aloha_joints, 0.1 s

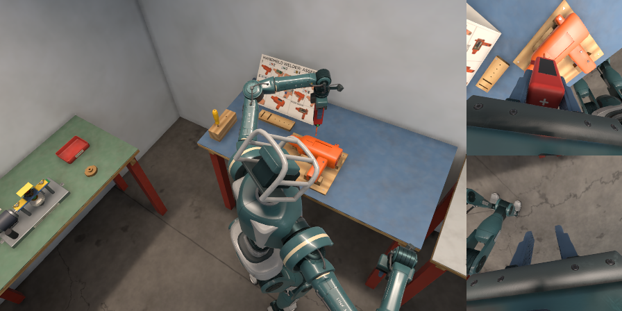R joints 72 95 -68 129 -86 92 2, 302 -389 157, 0 0 -100, 52 -85 0, 38. L joints -47 130 58 85 -64 95 -1, 483 327 306, 0 0 -100, -49 -87 0, 42. Torso joints 426. Base. Camera -237 -529 1471, 18 58 -80, 89 -44 -12
[-0.825, 2.274, 1.012, 1.480, -1.118, 1.662, -0.018, 0.38, 1.257, 1.666, -1.185, 2.247, -1.499, 1.611, 0.037, 0.34, 0.426, 0.000, 0.000, 0.000]

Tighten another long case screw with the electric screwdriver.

[-0.892, 2.429, 1.023, 1.337, -1.078, 1.629, -0.037, 0.29, 1.257, 1.668, -1.185, 2.247, -1.498, 1.609, 0.035, 0.34, 0.427, 0.000, 0.000, 0.000]
